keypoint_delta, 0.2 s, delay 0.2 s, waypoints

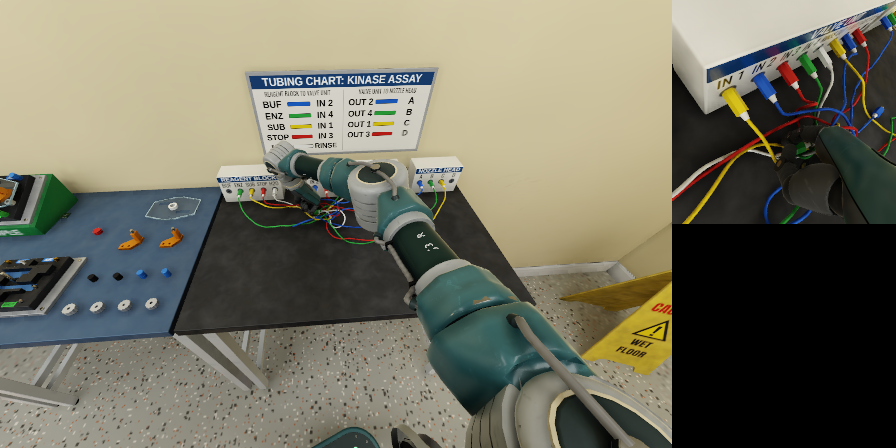R -116 559 581, -31 94 -14, 86 34 39, 0, tips 32 78 95, 29 108 122, 5 40 64, -10 38 59, -22 38 54. Base. Head -24 46. Camera 597, 0 72 69, 100 0 0

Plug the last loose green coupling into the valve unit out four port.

R500500500t500499501i500500500m501500500r500500500l500500500 B500500500
